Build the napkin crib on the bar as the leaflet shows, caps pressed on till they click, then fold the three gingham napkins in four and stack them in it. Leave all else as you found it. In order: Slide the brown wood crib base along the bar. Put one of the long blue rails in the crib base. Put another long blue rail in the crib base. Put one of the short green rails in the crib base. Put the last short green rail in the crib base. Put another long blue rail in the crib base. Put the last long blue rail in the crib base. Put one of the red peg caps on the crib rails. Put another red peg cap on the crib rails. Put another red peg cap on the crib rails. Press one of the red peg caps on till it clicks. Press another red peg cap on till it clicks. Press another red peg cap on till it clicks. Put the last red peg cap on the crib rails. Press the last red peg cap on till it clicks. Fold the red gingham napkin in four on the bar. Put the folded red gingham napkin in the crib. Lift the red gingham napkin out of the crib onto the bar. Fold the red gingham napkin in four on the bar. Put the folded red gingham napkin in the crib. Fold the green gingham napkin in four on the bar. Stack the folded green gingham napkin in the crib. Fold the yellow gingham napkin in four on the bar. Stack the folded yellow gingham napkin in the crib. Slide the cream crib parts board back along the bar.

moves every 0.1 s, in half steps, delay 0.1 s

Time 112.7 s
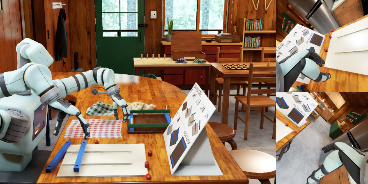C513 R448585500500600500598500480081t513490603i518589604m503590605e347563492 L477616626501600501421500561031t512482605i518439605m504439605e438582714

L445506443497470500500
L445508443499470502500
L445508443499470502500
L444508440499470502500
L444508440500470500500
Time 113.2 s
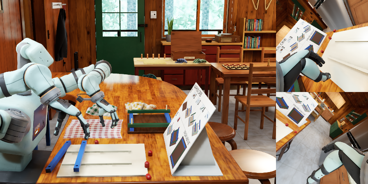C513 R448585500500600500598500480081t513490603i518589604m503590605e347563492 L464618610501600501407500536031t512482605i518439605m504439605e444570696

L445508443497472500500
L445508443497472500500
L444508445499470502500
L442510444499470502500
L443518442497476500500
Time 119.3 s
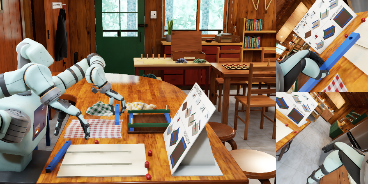C513 R448585500501600500598500480081t513490603i518589604m503590605e347563492 L474613642499600500400499497015t513474605i518446605m503446605e431564714

L542498572
L542500572
L543500570
L543498570
L540498571
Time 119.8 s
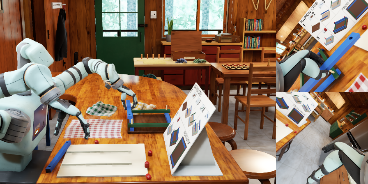C513 R448585500500600500598500480081t513490603i518589604m503590605e347563492 L487613662499600500400499497015t513474605i518446605m503446605e422572727

L542500572
L542500572
L542498572
L543498570
L545500567
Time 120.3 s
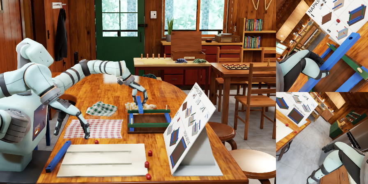C513 R448585500500600500598500480081t513490603i518589604m503590605e347563492 L500613682499600500400499497015t513474605i518446605m503446605e416576732

L555502554
L565504537
L573506518
L576506503
L574508489501502498500
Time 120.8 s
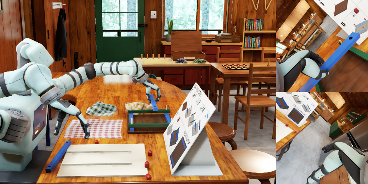C513 R448585500500600500598500480081t513490603i518589604m503590605e347563492 L519614694499600500400499497015t513474605i518446605m503446605e422580729

L570510478501506498500
L556516476501506498500
L537524475501508498500
L514528473
L495526469
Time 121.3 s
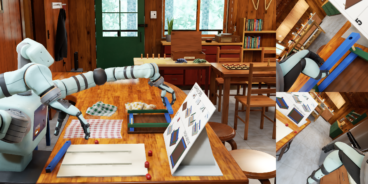C513 R448585500500600500598500480081t513490603i518589604m503590605e347563493 L537618693498600500400498498015t513474605i518446605m503446605e437584716

L486514465
L482504460
L482500460
hold
hold
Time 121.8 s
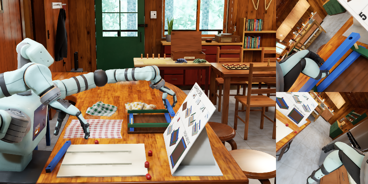C513 R448585500500600500598500480081t513490603i518589604m503590605e347563493 L538621695499600500400499496015t513474605i518446605m503446605e438586715

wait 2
L480500459
L480502459
L482506460503514500500
L482508460503516500500
L480508459
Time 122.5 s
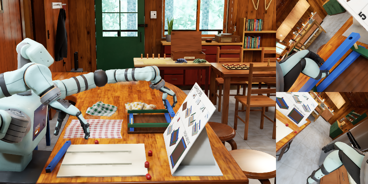C513 R448585500500600500598500480081t513490603i518589604m503590605e347563493 L538622694499600500400499496015t513474605i518446605m503446605e438586715

L480506459500516500500
hold
hold
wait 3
Lt501485496i499510497
L482500460
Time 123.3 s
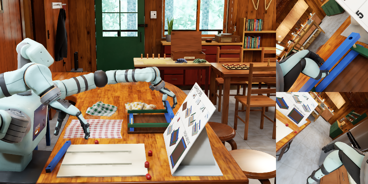C513 R448585500500600500598500480081t513490603i518589604m503590605e347563493 L538623694499600500400499499015t513474605i518446605m503446605e438587716

L483500458
hold
hold
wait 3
L482504460
L482506460
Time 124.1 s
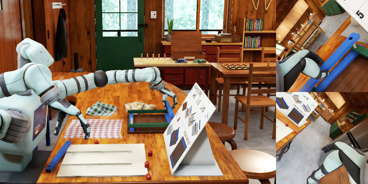C513 R448585500500600500598500480081t513490603i518589604m503590605e347563493 L538623694499600500400499499015t513474605i518447605m503447605e438587715

L482506460
L480508459
L479510460
L481508462
L482508460
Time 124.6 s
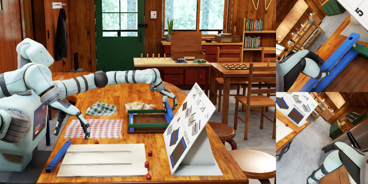C513 R448585500500600500598500480081t513490603i518589604m503590605e347563493 L539625694499600500400499499015t513474605i518447605m503447605e438588716

L480510459
L480512459
L482510460
L481510462
L481510462
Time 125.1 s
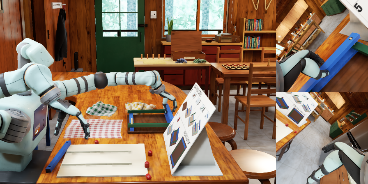C513 R448585500500600500598500480081t513490603i518589604m503590605e347563493 L539628694499600500400499499015t513474605i518447605m503447605e438590716

L481510462
L482510460
L482506460
L481502462
L481500462
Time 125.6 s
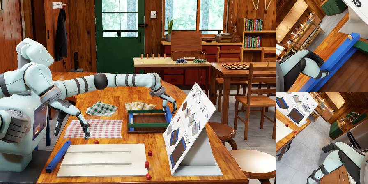C513 R448585500500600500598500480081t513490603i518589604m503590605e347563493 L539631694499600500400499499015t513474605i518447605m503447605e438591716

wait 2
Lt501492498i500505499m500503499
Lt499500500i500501500m500501500
Lt500501500i500499500m500499500
Lt500501500i500498500m500498500
Lt500501500i500497500m500497500
Lt500502500i500497500m500497500
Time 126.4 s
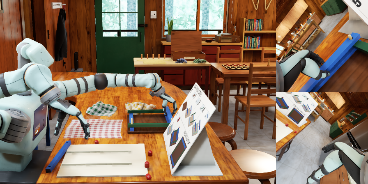C513 R448585500500600500598500480081t513490603i518589604m503590605e347563493 L538631694499600500400499499019t513477605i518445605m503445605e438591716

Lt500507499i500494500m500494500
Li500496500
Lt500504499m500497500
hold
hold
hold
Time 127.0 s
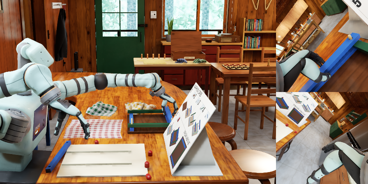C513 R448585500500600500598500480081t513490603i518589604m503590605e347563493 L538631694499600500400499499031t513482604i518439605m503439606e438591716

L481480462
L479458460e532492444
L473440456501512498500
L466434448501512496500
L448456438501510498500
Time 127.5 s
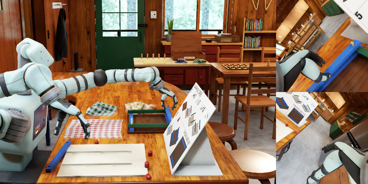C513 R448585500500600500598500480081t513490603i518589604m503590605e347563493 L537621693500600500400500499031t513482604i518439605m503439606e437586716

L434482431501508498500
L429494427500506500500
L430498430
L430498433500504500500
L430498433500504500500
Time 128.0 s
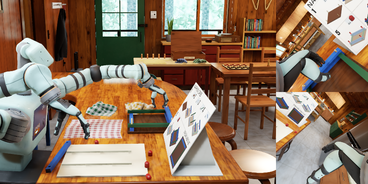C513 R448585500500600500598500480081t513490603i518589604m503590605e347563492 L523616679501600500400501499031t513482604i518439605m503439606e432581721

L429500434
L432500437
L434498441499502502500
L434498441
L434496441
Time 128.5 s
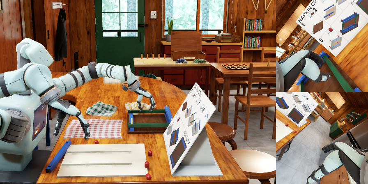C513 R448585500500600500598500480081t513490603i518589604m503590605e347563492 L505616662501600501400501501031t513482604i518439605m503439606e429577723

L434498441499502502500e530492465
L437500437e534492460
L438500436499502502500e539500456
L441502435499504502500
L443504432
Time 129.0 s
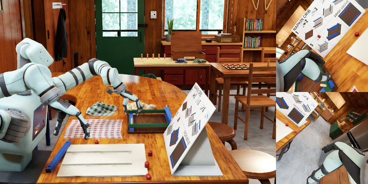C513 R448585500500600500598500480081t513490603i518589604m503590605e347563492 L489616645501600500400501503031t513482604i518439605m503439606e431571718

L444504430500502500500
L444506430500504500500
L443506432
L441504431497504500500
L441506431
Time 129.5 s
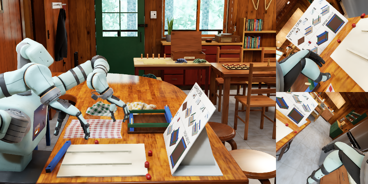C513 R448585500500600500598500480081t513490603i518589604m503590605e347563492 L475617627501600501400501505031t513482604i518439605m503439606e438565704

L443506432499504502500
L444504430
L444504430499502502500
L443506432499504502500
L442506434
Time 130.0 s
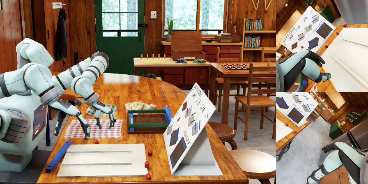C513 R448585500500600500598500480081t513490603i518589604m503590605e347563492 L461619608501600501400501508031t513482604i518439605m503439606e442558684

L443508432497504500500
L446510434e517528436
L454520445e520538445
L465528456
L477526471
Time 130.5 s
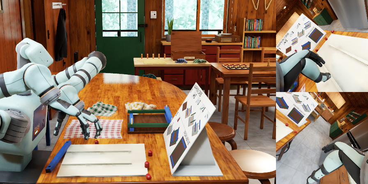C513 R448585500500600500598500480081t513490603i518589604m503590605e347563492 L448623591501600501401501510031t513482604i518439605m503439606e440554662

L483520483
L489510492
L492502497500502500500
hold
hold
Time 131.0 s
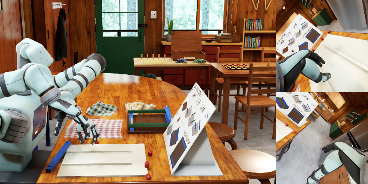C513 R448585500500600500598500480081t513490603i518589604m503590605e347563492 L446627587501600501401501511031t513482604i518439605m503439606e440556655

L494500501 B496500500
B484500500
B469500500
B456500500
B450500500
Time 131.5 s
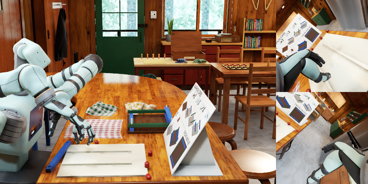C513 R441586500500600500598500480081t513490603i518589604m503590605e339563493 L439627588500600501401500511031t513482604i518439605m503439606e433555655

B451500500
L497500498 B460500500
B474500500
hold
hold
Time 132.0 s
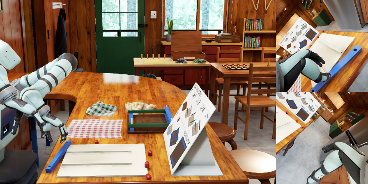C513 R415585501501600500598499480081t513490603i518589604m503590605e319563493 L414626588501600501401501511031t513482604i518439605m503439606e411556656

R506504502
hold
L477494501
hold
hold
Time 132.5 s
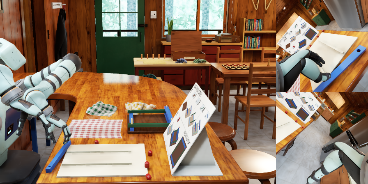C513 R418585501501600500598499480081t513490603i518589604m503590605e317563493 L417627588501600501401501511031t513482604i518439605m503439606e411556656

hold
hold
hold
R492500501 L494518508t500498500i500502500m500502500
L491534509t500496499i500503499m500502499
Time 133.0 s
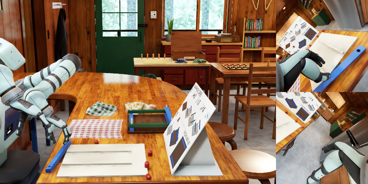C513 R419586501500600500598500480081t513490603i518589604m503590605e318563493 L417627588501600501401501511031t513482604i518439605m503439606e411556656

L489540505t500499500i500502500m500502500
L492538504499500502500t500497500i500502500m500502500
L494524501t500492499i500505499m500503499
Lt500500501i500501500m500501500
R493500500 Li500498500m500499500
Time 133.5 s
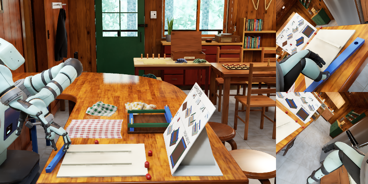C513 R419586501500600500598500480081t513490603i518589604m503590605e318563493 L417636589500600501401500511020t513476604i518444605m503443605e413561655

hold
Lt500502500
hold
hold
hold
hold
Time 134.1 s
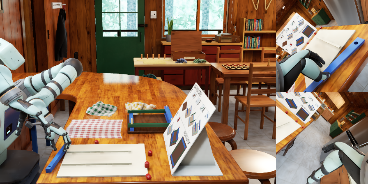C513 R418586501500600500598500480081t513490603i518589604m503590605e318563493 L417636589500600501401500511026t513480605i518441605m503441605e413561655

hold
L492500501
L490500503
L492500501
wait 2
L491502499
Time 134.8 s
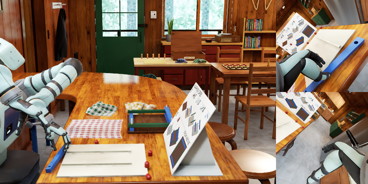C513 R418586501500600500598500480081t513490603i518589604m503590605e318563493 L416636590500600500401500511026t513480604i518441605m503441605e413561655

L492506497
L492508497
L492510497500500500500
L491510496
L491510496500500500500
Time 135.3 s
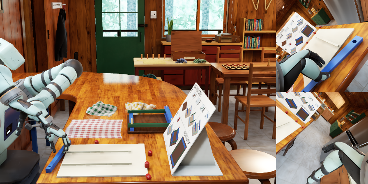C513 R418586501500600500598500480081t513490603i518589604m503590605e318563493 L416638589500600501401500511026t513480604i518441605m503441605e414562653

L491510496
L491510496502500501500
L491510499
L491508499
hold
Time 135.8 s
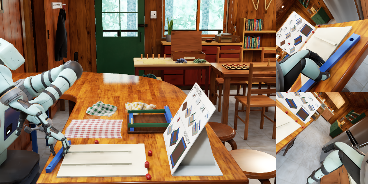C513 R418586501500600500598500480081t513490603i518589604m503590605e318563493 L415641589500600502401500511026t513480604i518441605m503441605e414563651

L493502500
hold
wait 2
Lt500495500i500504500m500505500
hold
Lt500495500i500504500m500505500
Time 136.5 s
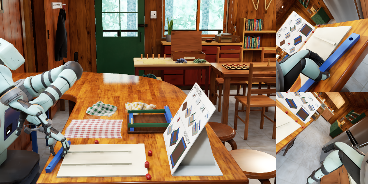C513 R418586501500600500598500480081t513490603i518589604m503590605e318563493 L415641588500600502401500511022t513478605i518443605m503443605e414564651

Lt500496500i500504500m500505500
Lt500501500i500504500m501500500
Lt500497499i500501500m500501499
Lt501490497i500503498m500502498
Lt501484495i500506497m500505498
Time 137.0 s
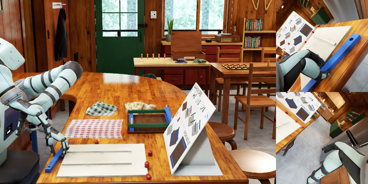C513 R418586501500600500598500480081t513490603i518589604m503590605e318563493 L415641588500600502401500511018t513476605i518446605m503446605e414564651

Li500508497
hold
hold
L493480500i499508498e517524527
L494456501500498500500e513508534
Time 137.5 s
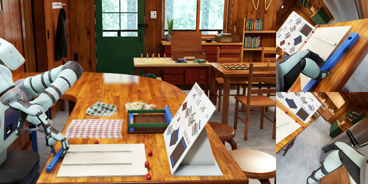C513 R418586501500600500598500480081t513490603i518589604m503590605e318563493 L415641588500600502401500511015t513474604i518446605m503446605e414564651

L499438512
L504432525498496499500
L512442545498494499500
L518456564500492500500
L522464572499492502500
